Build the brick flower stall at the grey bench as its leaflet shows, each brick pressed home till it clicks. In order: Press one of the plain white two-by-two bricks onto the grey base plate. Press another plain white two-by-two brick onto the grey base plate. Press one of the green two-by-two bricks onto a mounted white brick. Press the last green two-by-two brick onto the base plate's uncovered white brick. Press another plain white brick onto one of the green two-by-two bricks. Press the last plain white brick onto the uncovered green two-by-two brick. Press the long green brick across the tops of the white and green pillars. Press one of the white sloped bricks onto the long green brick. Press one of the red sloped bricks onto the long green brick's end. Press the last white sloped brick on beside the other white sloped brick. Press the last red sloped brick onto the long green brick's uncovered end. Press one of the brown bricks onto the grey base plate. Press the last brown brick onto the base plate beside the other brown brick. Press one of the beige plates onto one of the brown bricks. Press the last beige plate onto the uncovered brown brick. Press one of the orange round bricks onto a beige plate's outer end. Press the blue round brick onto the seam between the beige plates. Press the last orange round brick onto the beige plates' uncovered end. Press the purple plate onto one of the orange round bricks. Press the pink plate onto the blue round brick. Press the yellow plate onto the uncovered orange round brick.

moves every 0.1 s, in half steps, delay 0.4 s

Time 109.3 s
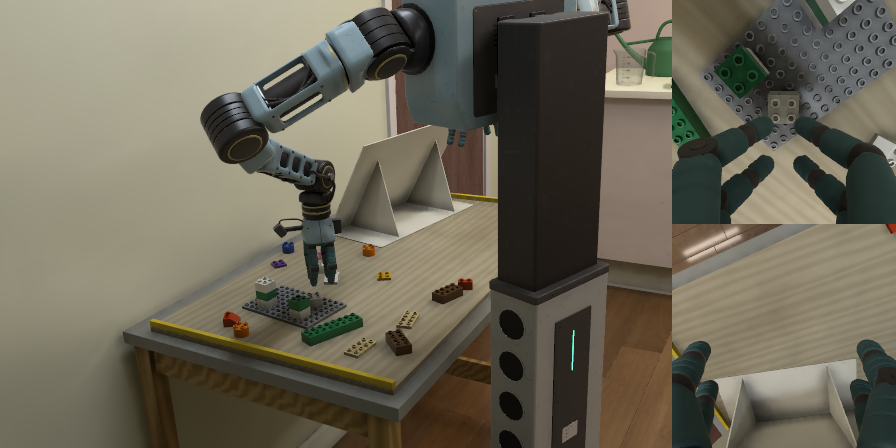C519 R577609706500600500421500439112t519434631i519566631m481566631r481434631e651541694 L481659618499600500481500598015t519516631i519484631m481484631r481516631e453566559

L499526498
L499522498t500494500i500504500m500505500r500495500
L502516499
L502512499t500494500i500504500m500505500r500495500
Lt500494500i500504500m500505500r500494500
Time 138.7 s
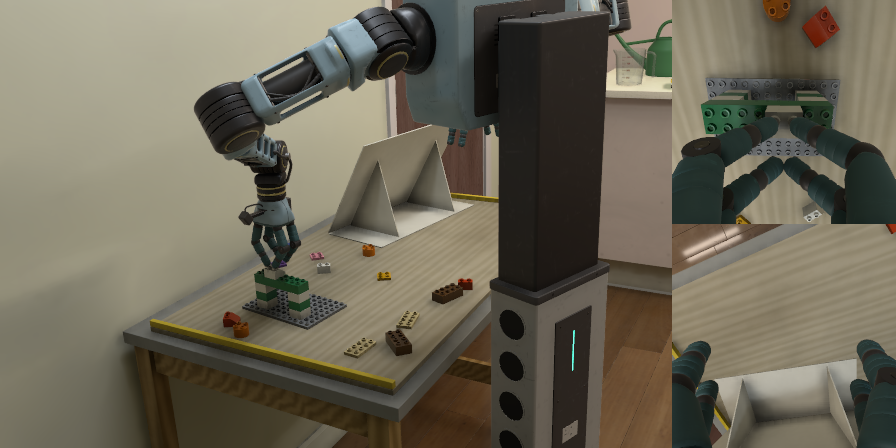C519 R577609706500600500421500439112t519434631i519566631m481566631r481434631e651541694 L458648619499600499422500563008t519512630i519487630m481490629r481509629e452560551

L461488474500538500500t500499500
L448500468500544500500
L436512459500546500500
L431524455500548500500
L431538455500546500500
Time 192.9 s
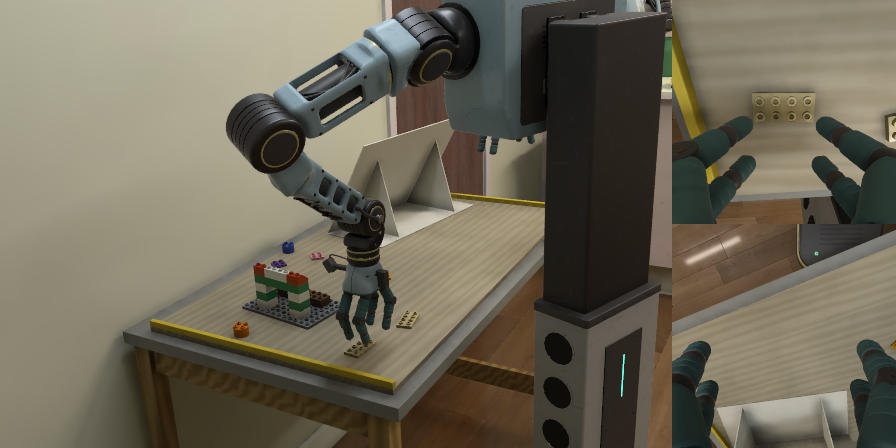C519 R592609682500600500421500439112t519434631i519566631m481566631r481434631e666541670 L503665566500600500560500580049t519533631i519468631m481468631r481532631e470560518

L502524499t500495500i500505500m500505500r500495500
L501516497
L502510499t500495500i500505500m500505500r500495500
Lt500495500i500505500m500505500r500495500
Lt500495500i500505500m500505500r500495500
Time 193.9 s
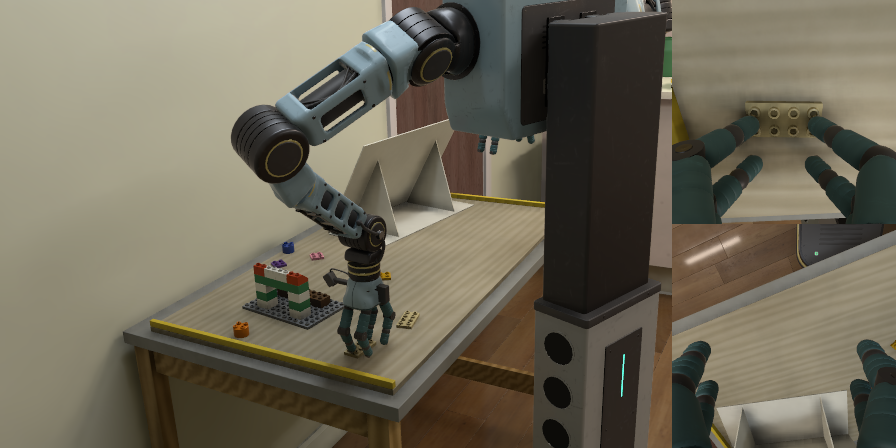C519 R592609682500600500421500439112t519434631i519566631m481566631r481434631e666541670 L503672566500600500559500581037t519526631i519473632m481475631r481525631e471565521

L500456506500478500500t500492498i500514496m500493503r500508503
L499454515500468500500t500494499i500511498m500491504r500510504
L499458528500460500500t500495499i500509498m500490503r500510503
L497468546500456500500t500496499i500507498m500492502r500508502
L494478560500456500500t500497500i500505499m500494502r500506502
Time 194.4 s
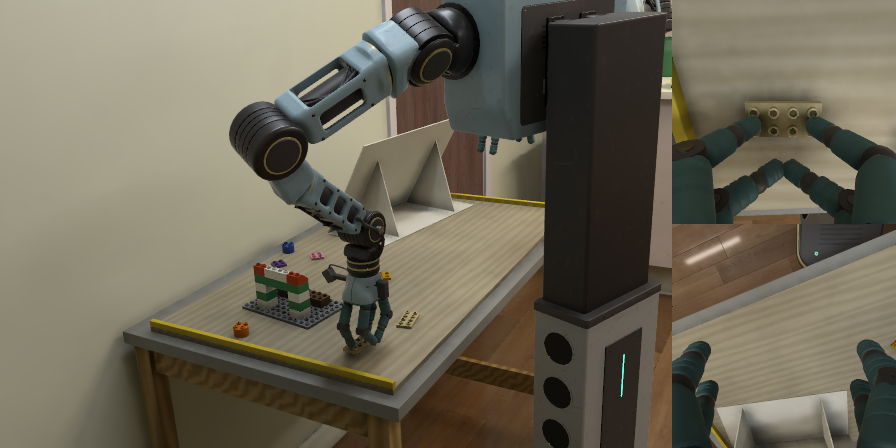C519 R592609682500600500421500439112t519434631i519566631m481566631r481434631e666541670 L503669566499600500558500582034t519525631i519474631m481493626r481507625e471563520

L485486571500456500500m500496501r500504501
L480490580500456500500t500496499i500507498m500499500r500501500
L474492582502456499500
L470494581502456499500i500506499
L465494581502456499500i500507498m500501500r500499500
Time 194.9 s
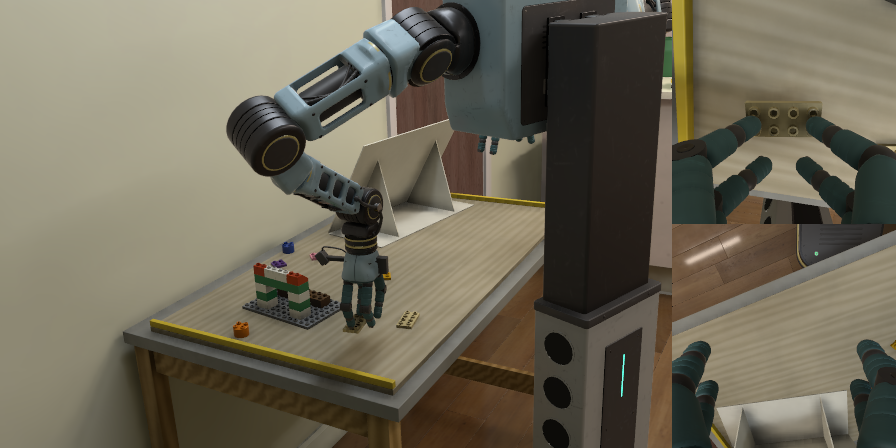C519 R592609682500600500421500439112t519434631i519566631m481566631r481434631e666541670 L502661573500600500533500595034t519525631i519474631m481482630r481519630e470562520

L463494579500456500500t500494499i500510498m500503500r500497500e497518552
L460492578500456500500m500503499r500496499
L460492578501454502500
L460494578501454502500i500509498r500499500
L460494578503456501500t500495498i500508498m500498500r500502500
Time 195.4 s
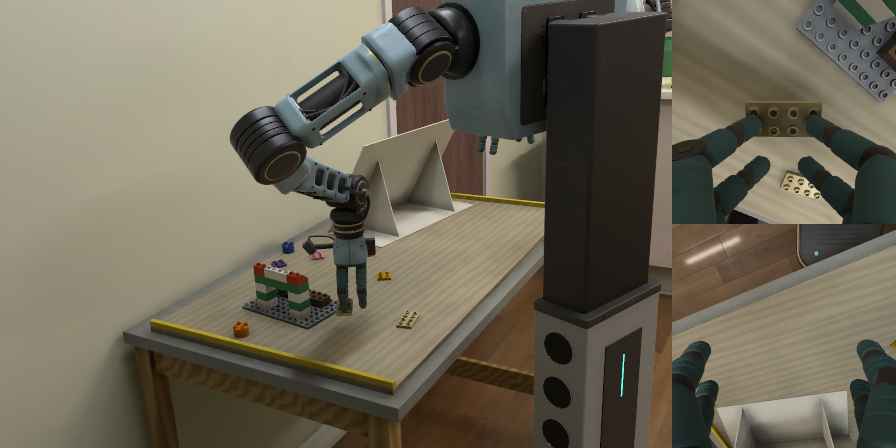C519 R592609682500600500421500439112t519434631i519566631m481566631r481434631e666541670 L496660591500600500500500600035t519525631i519474631m481481630r481520630e469568529

L461496576503456501500t500496499i500507499m500497501r500503501
L461498574501456502500t500497499i500506499m500496501r500504501
L465500568500456500500t500495499i500508498m500500501r500501500
L470506558500456500500t500494499i500510498m500502500r500498500
L476512545503456501500i500510497m500503499r500497499
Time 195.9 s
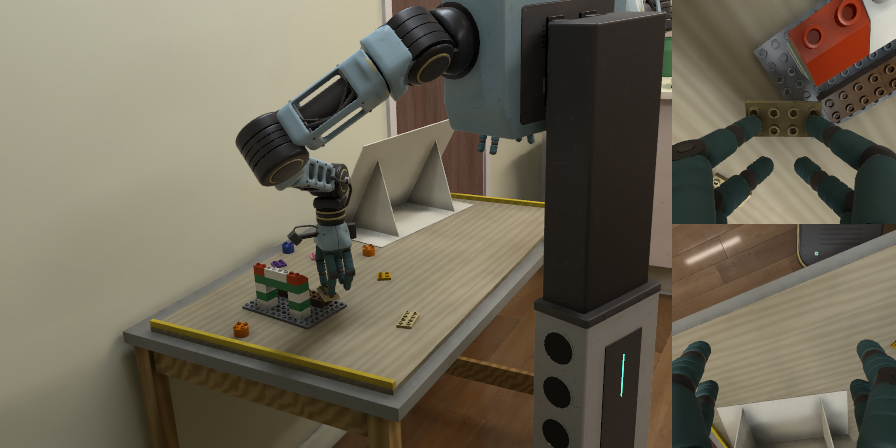C519 R592609682500600500421500439112t519434631i519566631m481566631r481434631e666541670 L488659608500600499467501594034t519525631i519474631m481483629r481517629e470572541

L482518532503456501500
L490518519501460502500t500495499i500509498r500499500
L495518508501466502500i500508498m500499500r500501500
L499510503501478502500t500495499m500498501
L499506498i500507499r500502501
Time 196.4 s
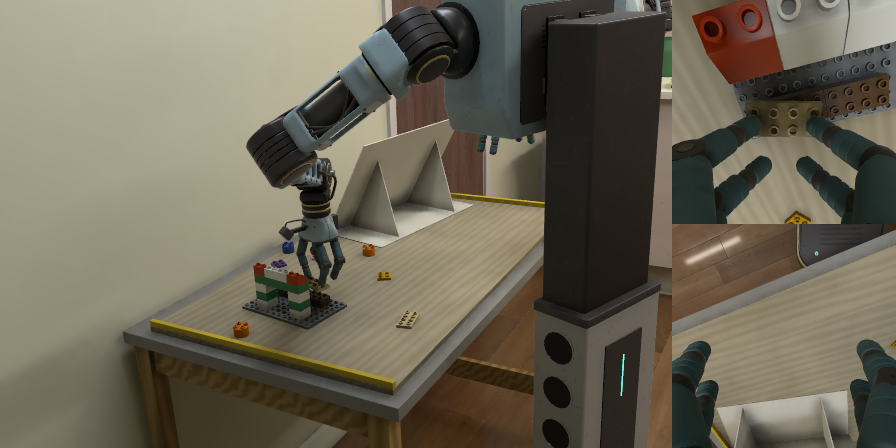C519 R592609683500600500421500439112t519434631i519566631m481566631r481434631e666541670 L480660622501600499438501579034t519525631i519474632m481482630r481518630e473576552

hold
Li500507498
Lt500496499
Li500507498m500499500r500501500
L501504497t500497499i500506499m500498500
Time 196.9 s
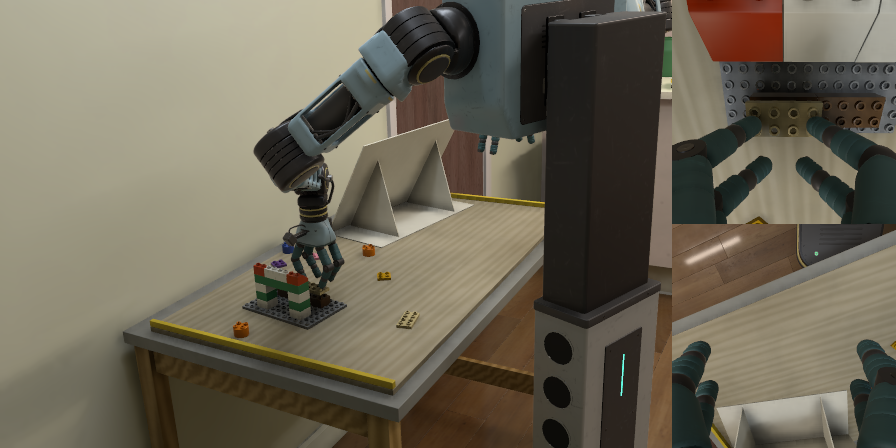C519 R592609683500600500421500439112t519434631i519566631m481566631r481434631e666541670 L479663625500600500422500563034t519525631i519474631m481482630r481518629e475578555

L503514497
L504518499t500496499i500507499m500500499
L498512501t500494499i500509498m500503499r500497499
L496506501i500511498m500504499r500496499
L496504499t500493498i500512497m500504499r500495498
L497502497i500512497r500497499
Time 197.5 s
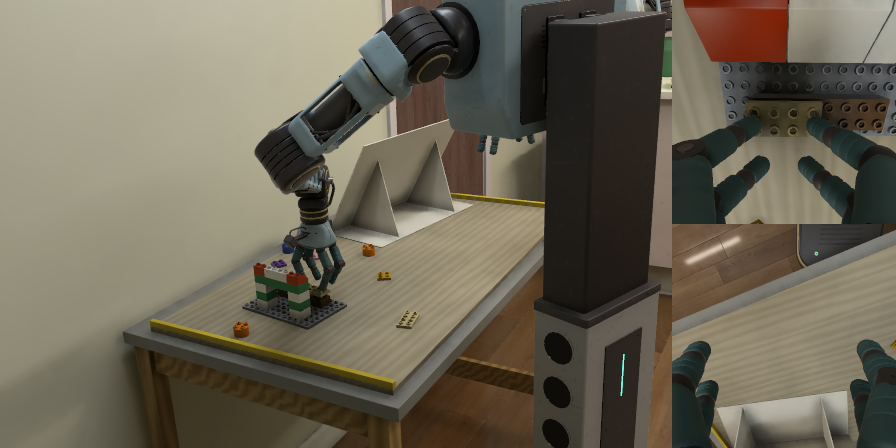C519 R592609682500600500421500439112t519434631i519566631m481566631r481434631e666541670 L479665625500600500422500563035t519525631i519474631m481480630r481520630e475578555

L501500496t500495499i500511497m500501500r500499500
L503504497i500510498m500499501r500502501
L501512497m500498501
L501518497i500509498
L501524496t500496499i500508498m500498500r500502500
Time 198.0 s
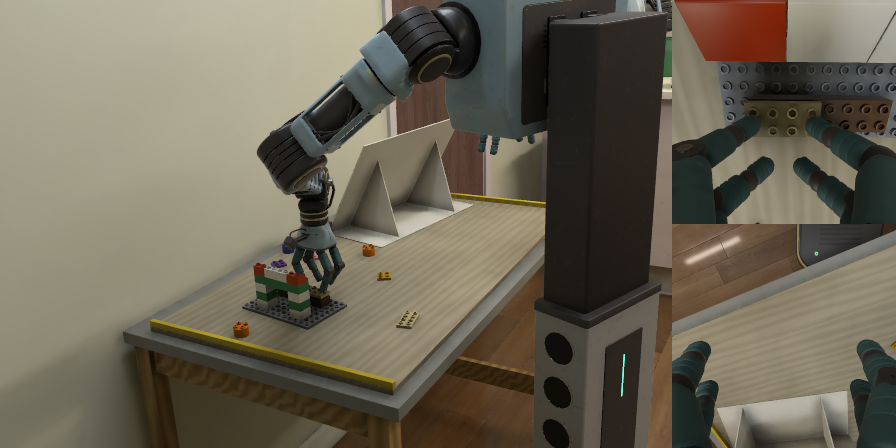C519 R592609683500600500421500439112t519434631i519566631m481566631r481434631e666541670 L479665625500600499422500563034t519524631i519473631m481484629r481516629e476579555

L501528496m500499500
L501530496t500494499i500510498m500502499r500499499
L501530496t500491498i500515497m500506498r500494498
Lt500487497i500520495m500512496r500488496
Lt500486497i500522495m500511496r500488496
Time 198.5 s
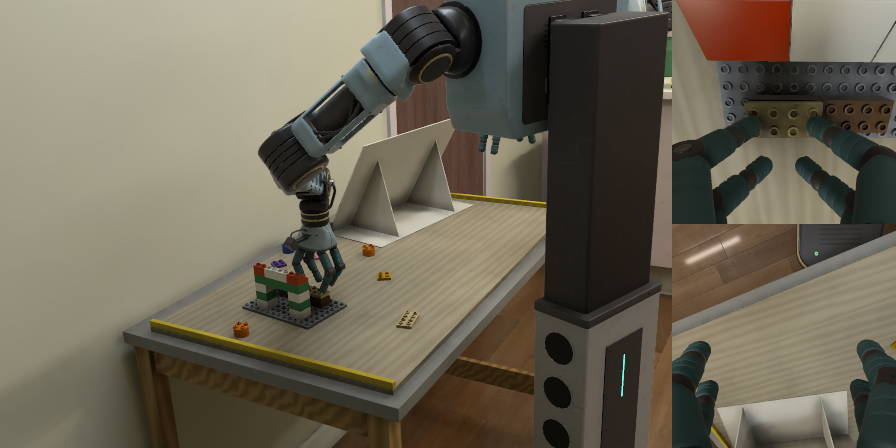C519 R592609682500600500421500439112t519434631i519566631m481566631r481434631e666541670 L479665625499600499422500563035t519525630i519474630m481482630r481518629e476579556

Lr500492497
Li500521495m500502499r500498499
Lt500488498i500519496m500499501r500502501
L499528496t500489499i500517497m500497502r500504502
L499518496i500516497m500496501
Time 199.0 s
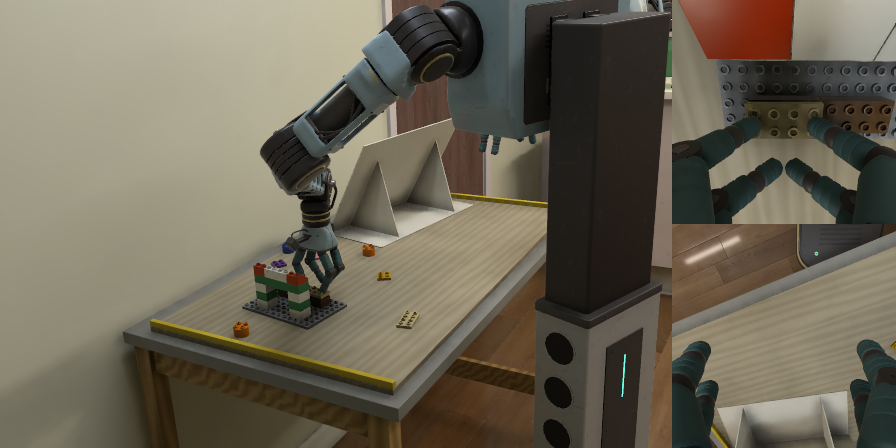C519 R592609682500600500421500439112t519434631i519566631m481566631r481434631e666541670 L479666625498600499422499563035t519525630i519474630m481493626r481508626e476579556

L497508499t500490498i500515497m500496501r500503501
L497502499t500491499i500514498r500503501
L499496498t500492499i500513498m500496501r500504501
L499492498t500493499i500513498
L501490497t500494499i500512498m500496501r500504501
L501490497t500495499i500510498m500496501r500504501
Lt500496499i500509498m500496501r500504501
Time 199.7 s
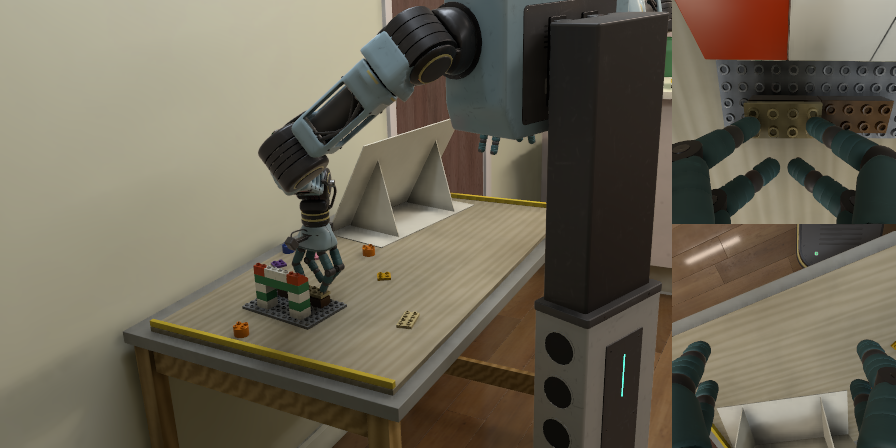C519 R592609682500600500421500439112t519434631i519566631m481566631r481434631e666541670 L479665625499600499422500563035t519524630i519473630m481489627r481511628e476579556

Lm500497501
hold
Lt500494499i500510498m500501500r500499500
Li500511498m500502500r500498500
L501504497
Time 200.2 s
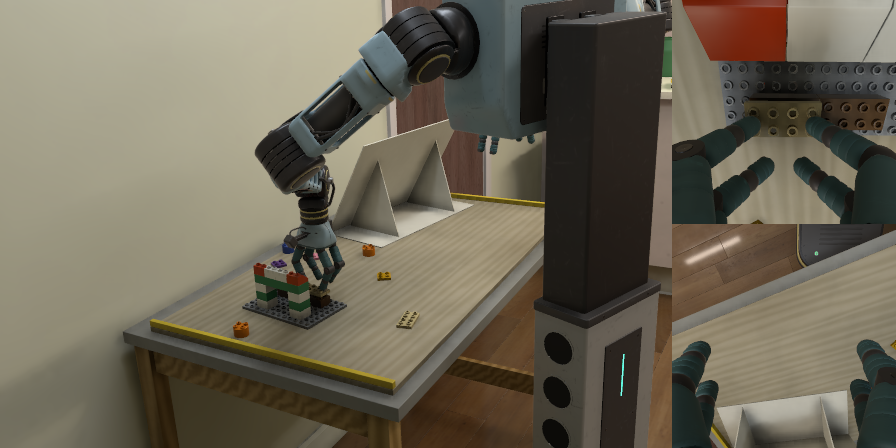C519 R592609683500600500421500439112t519434631i519566631m481566631r481434631e666541670 L479664625500600500422500563035t519525631i519474631m481484629r481517629e475579555

L503510497
L502514499500502500500i500509497m500499500r500501500
L497510503t500496499i500508498m500497501r500503501
L494506502i500507499m500496501r500504501
L493506498i500507499
L497504497i500509498m500499500r500501500
L502502495502500499500t500496499i500510498m500502499r500499499
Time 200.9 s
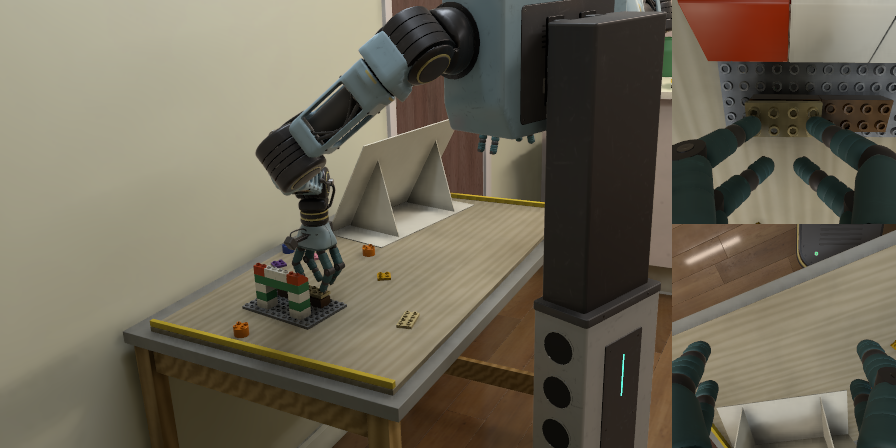C519 R592609682500600500421500439112t519434631i519566631m481566631r481434631e666541670 L479665625500600500422500563034t519525631i519474631m481484629r481516629e476579555

L504504494t500495499i500511498m500503499r500497499
L503512497i500512497m500503499r500497499
L501518497t500493498i500512497m500504499r500496499
L501524497
L501528496i500512497
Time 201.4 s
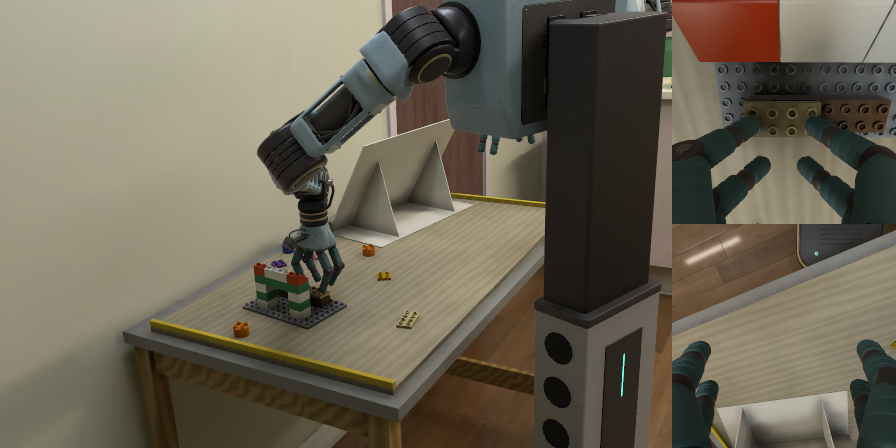C519 R592609683500600500421500439112t519434631i519566631m481566631r481434631e666541670 L479665625500600499423500564035t519524631i519473631m481481630r481519630e476579555

L501528496t500491498i500514497m500502499r500498499
L501524496m500503499r500497499
Lt500489498i500516497m500504499r500496499
Li500518496m500504499r500496499
hold
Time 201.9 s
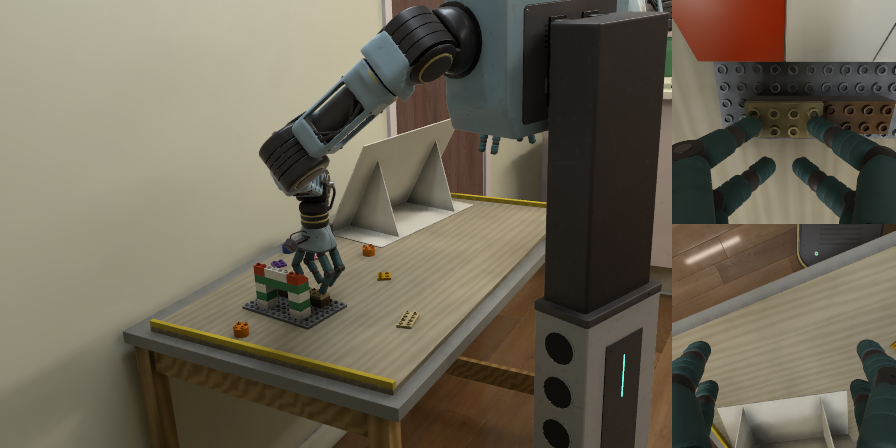C519 R592609682500600500421500439112t519434631i519566631m481566631r481434631e666541670 L479666625499600500423500564035t519525630i519474630m481486628r481515628e476579556

Li500517496
Li500516497m500499500r500501500
Lt500490499i500515498m500498501r500502501
L499524496497500492500t500491499i500514498m500497501r500503501
L499522496495500487500
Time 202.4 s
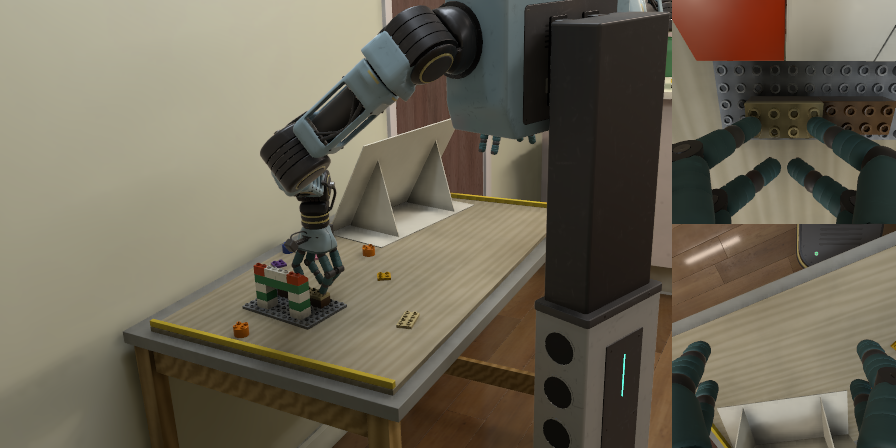C519 R592609682500600500421500439112t519434631i519566631m481566631r481434631e666541670 L479667625499600499423499564035t519525630i519474630m481490627r481510627e476580556

L499522496495500487500i500513498
hold
L502522493501500497500
L505522492506500506500
L505524492512500510500
L505522492515500512500t500493499m500498500r500502500
Li500512498m500498501r500502501
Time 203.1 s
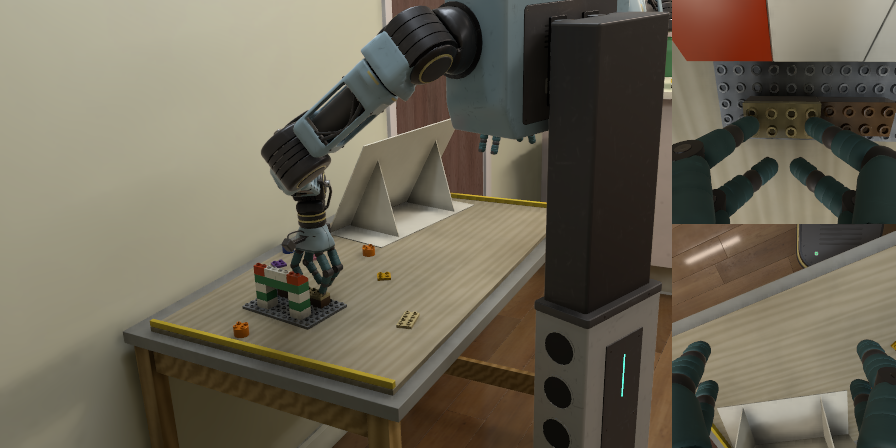C519 R592609682500600500421500439112t519434631i519566631m481566631r481434631e666541670 L478667625502600497423504564035t519524629i519473631m481488628r481513628e477580558

hold
L497522497501500496500t500489498i500512499m500501500r500499500
L496522499497500491500t500488497i500514498m500503499r500497499
L497522499497500491500
Li500514498
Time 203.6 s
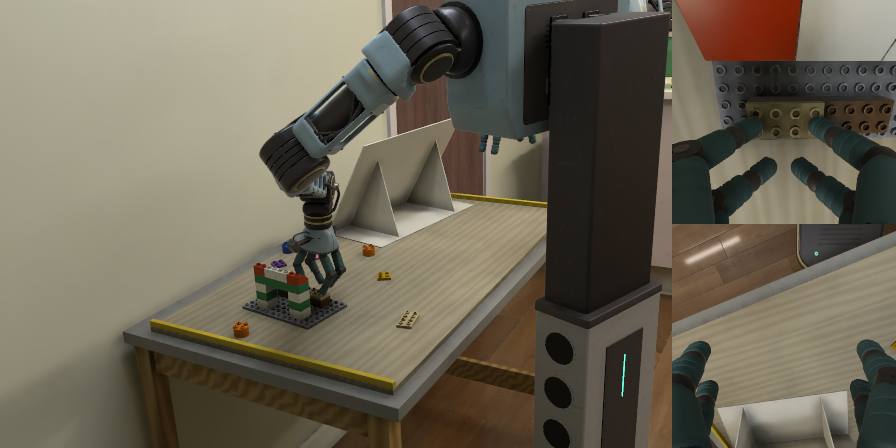C519 R592609682500600500421500439112t519434631i519566631m481566631r481434631e666541670 L479667625495600502423495564035t519527631i519476629m481486628r481514628e476580555

L501522496501500496500t500490498
L501522496
hold
Lt500491499i500514498m500499500r500501500
hold
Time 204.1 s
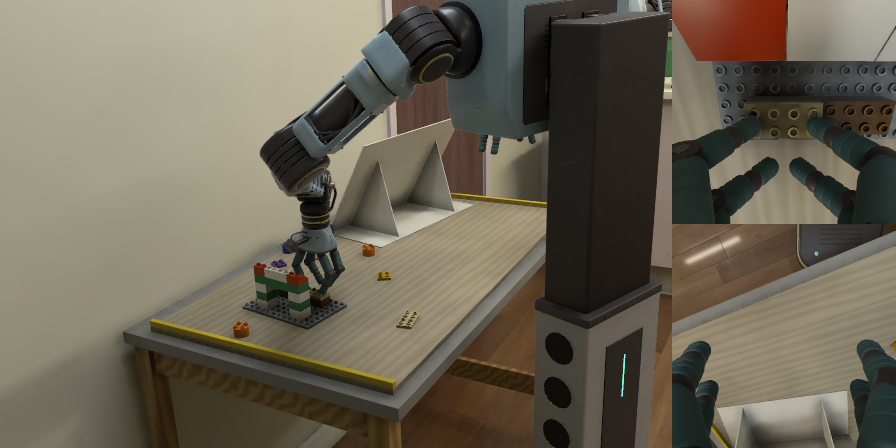C519 R592609682500600500421500439112t519434631i519566631m481566631r481434631e666541670 L479667625498600499423499564035t519525630i519474630m481488628r481512628e476580556

L501526496
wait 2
L501520496t500493499i500512498m500498501r500502501
L499512498t500498500i500505500m500491502r500509502
L497506499t500505501i500497501m500483503r500516503
L499502498t500507501i500494502m500483503r500517503
L499494498t499508501i500493501
